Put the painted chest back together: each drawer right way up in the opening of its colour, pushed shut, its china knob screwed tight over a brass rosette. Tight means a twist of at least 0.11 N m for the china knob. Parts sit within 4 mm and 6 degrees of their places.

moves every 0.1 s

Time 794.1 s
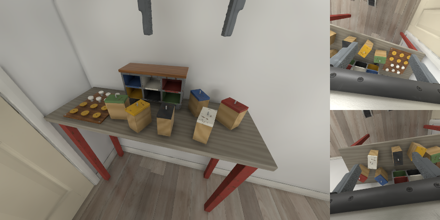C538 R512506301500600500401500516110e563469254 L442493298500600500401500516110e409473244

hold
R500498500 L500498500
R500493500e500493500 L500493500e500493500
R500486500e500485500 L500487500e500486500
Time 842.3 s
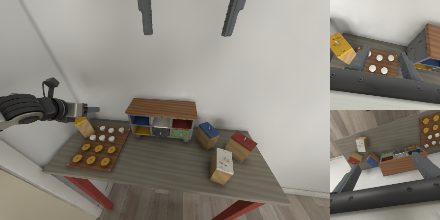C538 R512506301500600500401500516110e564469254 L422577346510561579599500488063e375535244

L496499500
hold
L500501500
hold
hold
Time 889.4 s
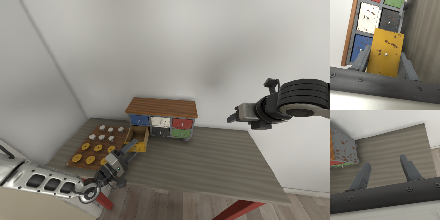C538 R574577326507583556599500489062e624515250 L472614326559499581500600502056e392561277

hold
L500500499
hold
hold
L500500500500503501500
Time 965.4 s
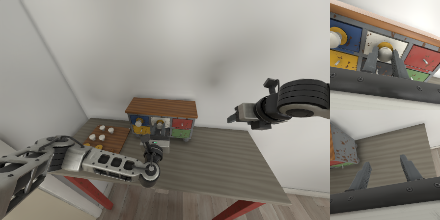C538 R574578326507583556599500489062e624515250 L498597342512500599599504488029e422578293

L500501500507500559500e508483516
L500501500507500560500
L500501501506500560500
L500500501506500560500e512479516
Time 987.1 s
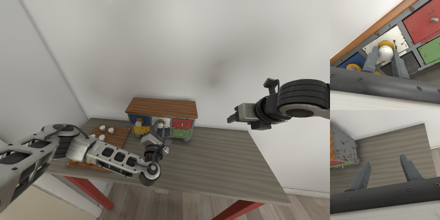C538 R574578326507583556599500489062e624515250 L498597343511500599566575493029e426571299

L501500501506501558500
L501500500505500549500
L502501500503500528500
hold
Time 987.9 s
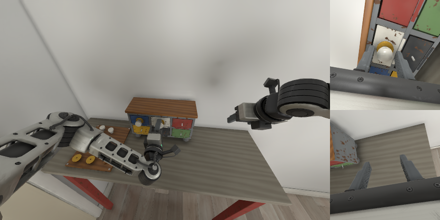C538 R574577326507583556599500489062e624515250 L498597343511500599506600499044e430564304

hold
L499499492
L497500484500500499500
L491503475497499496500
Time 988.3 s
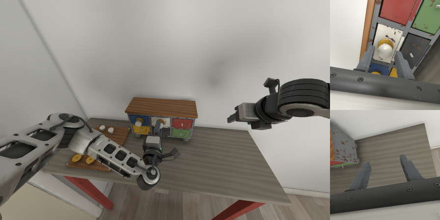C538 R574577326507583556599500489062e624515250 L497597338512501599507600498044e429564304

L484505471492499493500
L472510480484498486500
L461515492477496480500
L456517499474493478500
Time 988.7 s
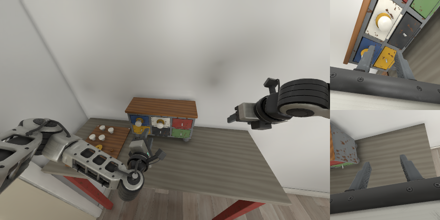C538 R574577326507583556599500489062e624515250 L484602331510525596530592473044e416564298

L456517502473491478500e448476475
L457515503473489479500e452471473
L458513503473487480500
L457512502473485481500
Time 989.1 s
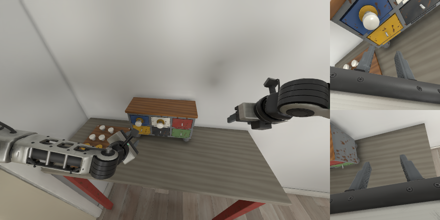C538 R574577326507583556599500489062e624515250 L465609332507558581561561450044e395553286

L457511502473483483506
L457510502474482484500
L458509501474480486500
L457508499474479488500
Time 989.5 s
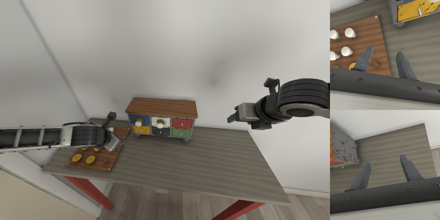C538 R574577326507583556599500489062e624515250 L449612333505581558583530452050e384543273

L458507499473478490500
L458506498473476492500
L459506497474475494500
L460507497476476496500
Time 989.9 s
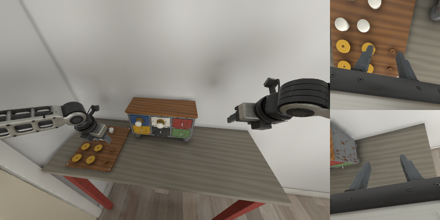C538 R574577326507583556599500489062e624515250 L428615332501598520598502483050e382540269

L464509497478478498500
L475511498484485500500
L487512499491491500500
L495509499496496501500
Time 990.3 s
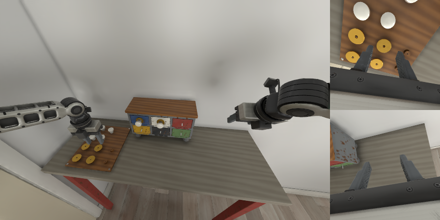C538 R574577326507583556599500489062e624515250 L419619332501600500600499503050e384541273

hold
hold
hold
L500505499
L500512498
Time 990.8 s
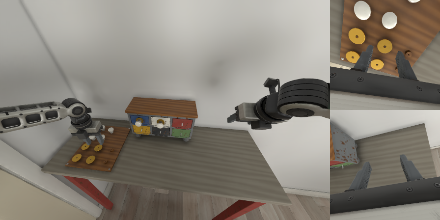C538 R574577326507583556599500489062e624515250 L419621331500600500600500503050e384541273

L500518498
L500520499e503502505
L500517500
L500510501
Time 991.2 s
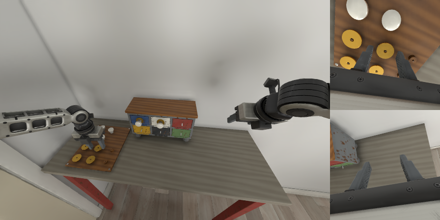C538 R574577326507583556599500489062e624515250 L419628331500600500600500503050e385543275

L500505500
hold
L500501500
L500501500500500499478
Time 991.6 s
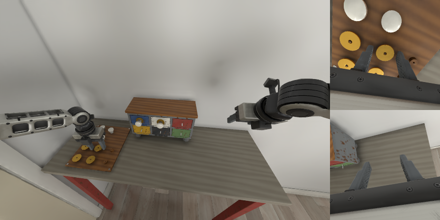C538 R574577326507583556599500489062e624515250 L419630331500600500600500503050e385543276

hold
hold
hold
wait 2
L500491500
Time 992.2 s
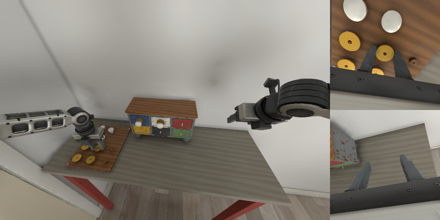C538 R574577326507583556599500489062e624515250 L419630331501600500600499503037e385543275

L503481500502500500500
L519474500509500499500
L537471500516500499500
L551475500521500498500
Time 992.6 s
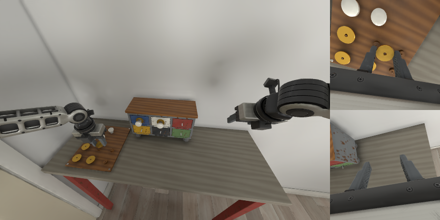C538 R574577326507583556599500489062e624515250 L424622331501600509600499503037e383541272

L559482501525500497500
L562487500527500497500
L563487500527500497500
L563486500527500497500e524519533
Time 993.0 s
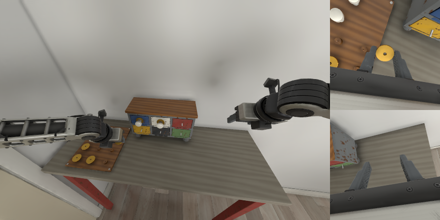C538 R574577326507583556599500489062e624515250 L449614331504590544600495501037e387544277

L563486500527500496500e535524539
L563486500528500496500
L563485500528500496500
L564485500528500496500
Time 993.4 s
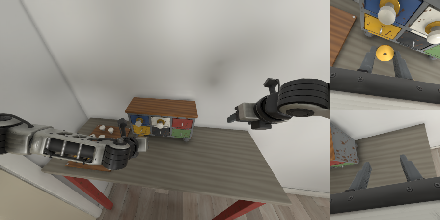C538 R574577326507583556599500489062e624515250 L480607330509561579599490497037e405558293

L564485500528500497500
L564485500528500497500e572530519
L563484502527500497500
L560485507526501497500
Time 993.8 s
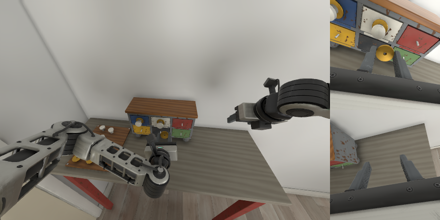C538 R574577326507583556599500489062e624515250 L504602331510529595599487493037e435571302

L554487512523501497500
L536491515515501498500
L518496516507501499500
L506498511
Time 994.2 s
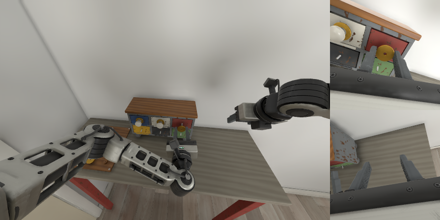C538 R574577326507583556599500489062e624515250 L522597336511501599598486489037e451574302

hold
L500500501
hold
hold
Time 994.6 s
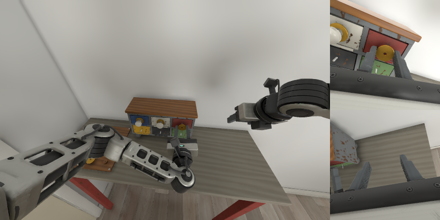C538 R574577326507583556599500489062e624515250 L523597338511500599598486489037e452574302

L500500502
L500500504
L500500505
L500500505
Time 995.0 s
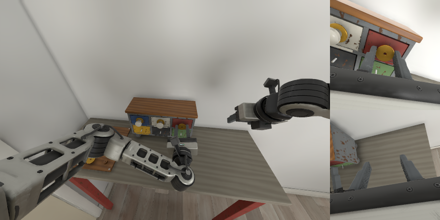C538 R574577326507583556599500489062e624515250 L524597339511500599598486489037e451573302

L501500506
L501500506
L501500506
L501500506
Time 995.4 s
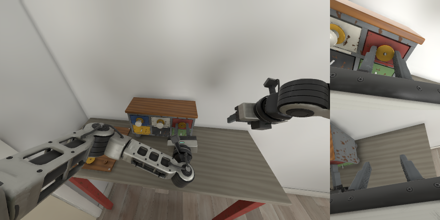C538 R574577326507583556599500489062e624515250 L524597341511500599598486489037e451573302

L500500505
hold
hold
hold
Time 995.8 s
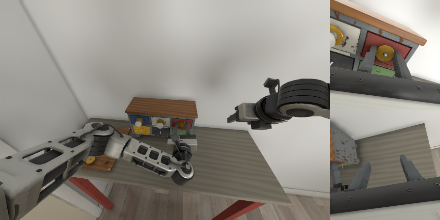C538 R574577326507583556599500489062e624515250 L524597343511500599598486489037e451573302

L500500500500500500514
hold
hold
hold
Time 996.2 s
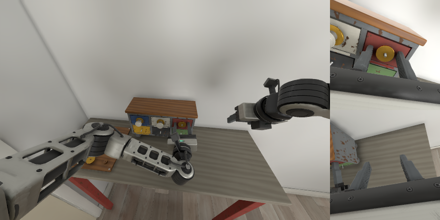C538 R574577326507583556599500489062e624515250 L524597343511500599598486489051e451573302

L500500495
L499500488e501500500
L494502480498501499500e496502499
L485504475495500496500e487504498
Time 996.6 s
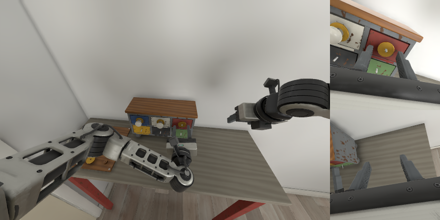C538 R574577326507583556599500489062e624515250 L522597337512502599598484488051e451573302

L470510476488499491500
L454517483481498485500
L443521492476497481500
L440522497474495480500
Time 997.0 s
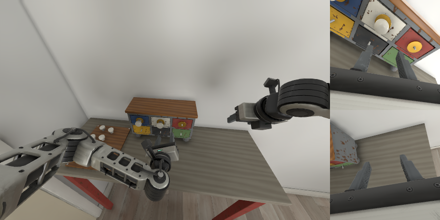C538 R574577326507583556599500489062e624515250 L502605331512528595592460500051e431575299

L440522500473492480500e432483479
L441521502473490481500e435475476
L440519506473488482500e440469472
L440517510473486483500e446464470
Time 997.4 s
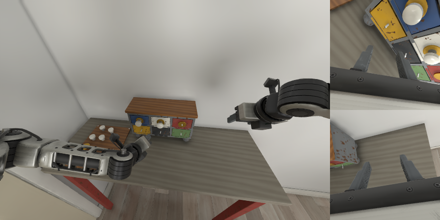C538 R574577326507583556599500489062e624515250 L476613332511561579575443533051e403565288

L440514514472483484494
L442511517472481485500
L444507520472479487500
L447503524473477489500
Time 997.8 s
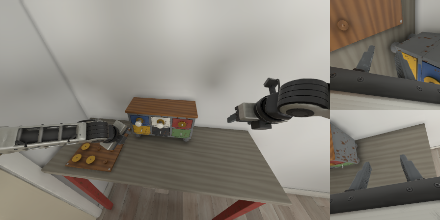C538 R574577326507583556599500489062e624515250 L454617339508583555551449569045e388551277

L450500528473476491500
L453498530473475493500
L459496530474476496500
L464497528476477499500
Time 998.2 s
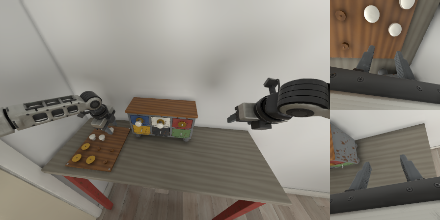C538 R574577326507583556599500489062e624515250 L432616353503598517513483598045e391547282

L471500524480480501500
L481506516487487501500
L489509508493493502500
hold
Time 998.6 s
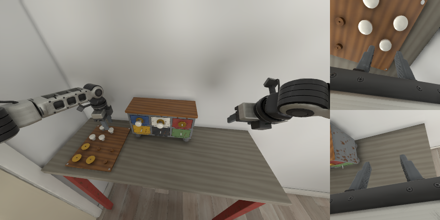C538 R574577326507583556599500489062e624515250 L425618359500600500496500600045e400549292

L499502501500499501500
hold
hold
L499507500
L499513500
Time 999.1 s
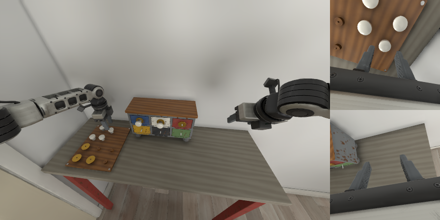C538 R574577326507583556599500489062e624515250 L425619360500600500495500600045e401550293

L500519500
L500521500e505505503
L500517500
L500509501
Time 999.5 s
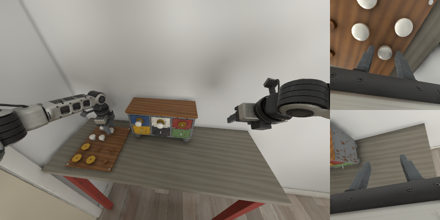C538 R574578326507583556599500489062e624515250 L424627359500600500495500600045e403552293

L500505500
hold
hold
L500500500500499500477
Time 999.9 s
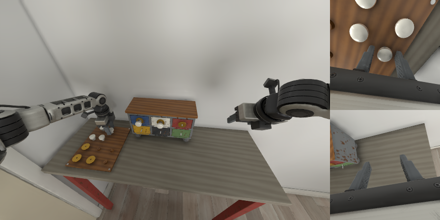C538 R574578326507583556599500489062e624515250 L424629360500600500495500600045e403553294

hold
hold
hold
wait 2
L501493500
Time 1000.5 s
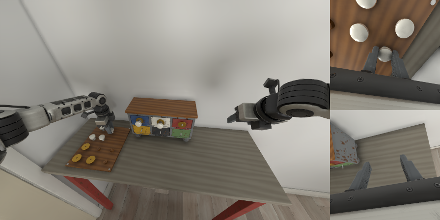C538 R574578326507583556599500489062e624515250 L424629360500600500494500600028e403553294

L503484498501499500500
L512476492506493499500
L524473483513485498500
L535478475518479495500
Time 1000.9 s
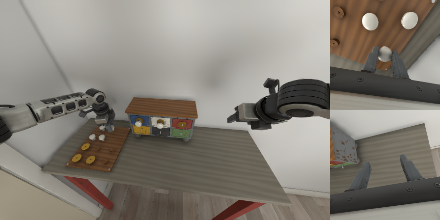C538 R574578326507583556599500489062e624515250 L428621357500600507487493599028e396549288

L542486471521475493500
L546491471522474490500
L549491472522475487500
L550490473522477485500
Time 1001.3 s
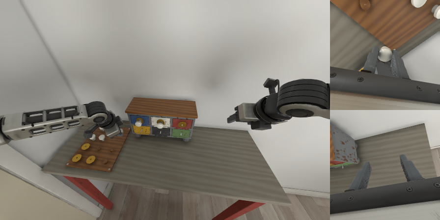C538 R574578326507583556599500489062e624515250 L448615344503591542447465578028e389550280

L551490475523478484500e509519505
L552490478523479481500
L554489480523480479500
L555487483523482477500
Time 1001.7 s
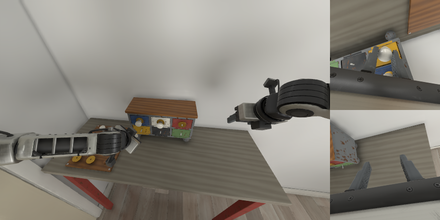C538 R574578326507583556599500489062e624515250 L471610334507570571418463544028e396562283

L556486485523484476500e546549513
L557486488523486475500e552547509
L557485491523488475500e557545503
L558484494523491474500e557538499
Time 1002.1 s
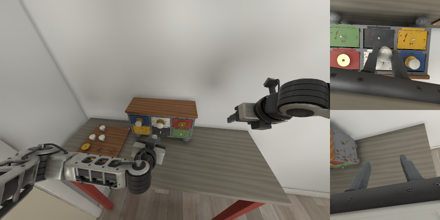C538 R574577326507583556599500489062e624515250 L495604328509539592402486516028e418582287

L559484498522494473500e557530497
L556485505521497475500e552520498
L549487510518499479500e545511499
L533491514512500486500e529503502
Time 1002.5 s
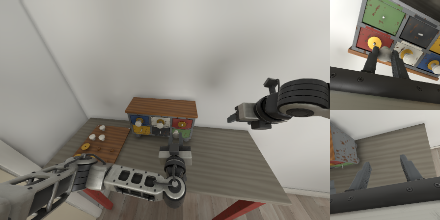C538 R574577326507583556599500489062e624515250 L518598329511506599402519510028e441592286

L516495515506501493500
L505498511
L501499505
hold
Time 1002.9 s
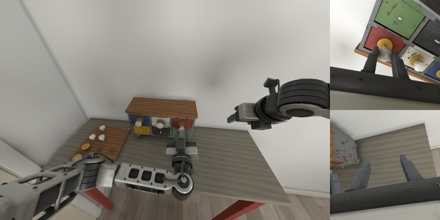C538 R574577326507583556599500489062e624515250 L523597334512500599404525512028e445592287

hold
hold
L500501502
L501501504
L501500505
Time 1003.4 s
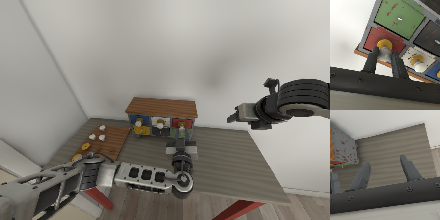C538 R574577326507583556599500489062e624515250 L523597335512500599404524512028e445591287

L501500505
L500500506
L501500506
L501500506
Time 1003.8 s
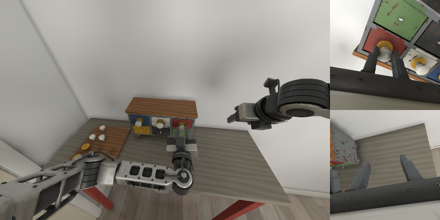C538 R574577326507583556599500489062e624515250 L523597337512500599404524512028e445591287

hold
L500500501500500500504
hold
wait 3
L500500501503500524500e501492509
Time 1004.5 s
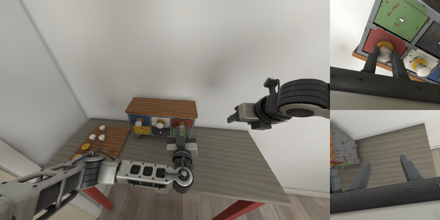C538 R574577326507583556599500489062e624515250 L524597338512500599404524511028e445591288

L500500501506500549500
L500500501507500559500e504481518
L500500501507501560500
L501500501507501560500e506479519
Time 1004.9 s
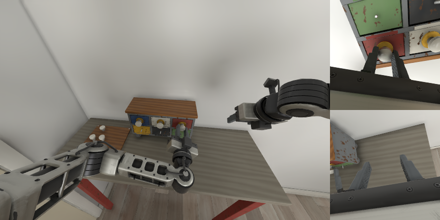C538 R574577326507582556599500489062e624515250 L523597338511500599410458510028e447584294

L501500501507501560500
L501500501507501560500e510477517
L501500501507501560500
L501501501507500560500e513474515
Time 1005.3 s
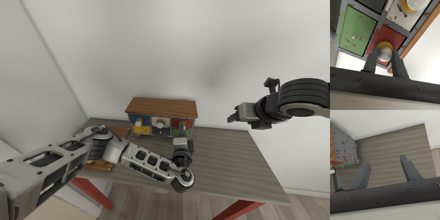C538 R574577326507582556599500489062e624515250 L523597338512500599486401501028e451574301

L501501501507500560500
L500501501507500561500
L500501501507500561500e510482507
L500501501506500560500e504492503
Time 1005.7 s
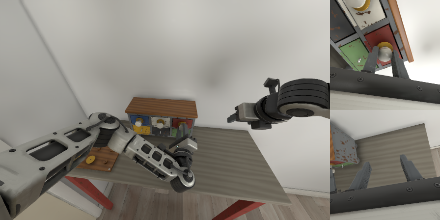C538 R574577326507583556599500489062e624515250 L523597338512499599569428491028e457565306

L500501501506500560500e501497501
L500502501506500560500e500498501
L499502501507500560500e501498501
L499502501507500560500e500499501
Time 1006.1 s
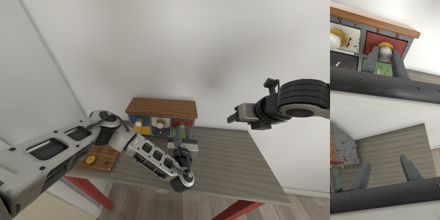C538 R574577326507583556599500489062e624515250 L524597338512499599599508488028e457564307

L499502501506500560500e499498501
L499502501506499560500e500499500
L499502501507499560500e500502499
L499501501507500560500e501500500
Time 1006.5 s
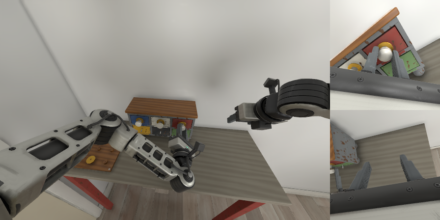C538 R574577326507582556599500489062e624515250 L524597338512500599565576492028e457564307

L499501501506500556500
L499501501504499535500
L500501501501499513500
L500501501500500502500
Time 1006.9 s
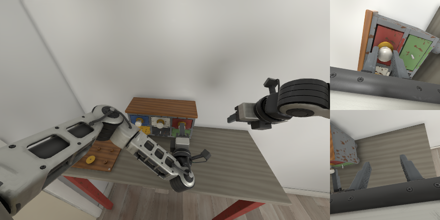C538 R574577326507583556599500489062e624515250 L523597338512500599506600499028e460560308

hold
L500501501500500500510
L500501501500500499508
hold
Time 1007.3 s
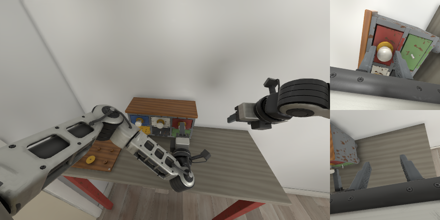C538 R574577326507583556599500489062e624515250 L523597338512500599505600500038e460560308

hold
L500500500499500496500
L500500500497500476500
L500500499494500453500
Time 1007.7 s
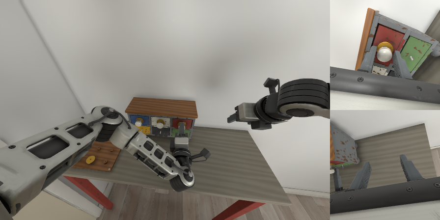C538 R574577326507583556599500489062e624515250 L524597338512500599521598498036e458562307

L500500500493500442500
L500499500493500441500
L500500500493500441500
L500500500493500440500e488522487
